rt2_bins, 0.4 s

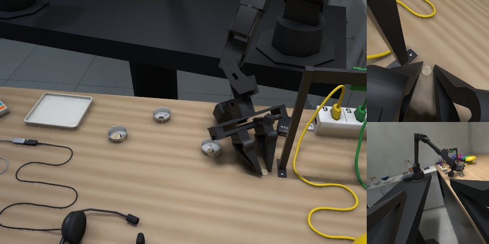R 325 -196 228, -17 99 -4, 99 17 -1, 66. L 510 456 11, 52 48 -71, 67 -74 -1, 17. Camera 933 457 510, -68 -25 -69, -33 94 -2

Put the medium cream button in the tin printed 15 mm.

0 128 128 128 128 128 128 0 128 128 128 128 128 129 200
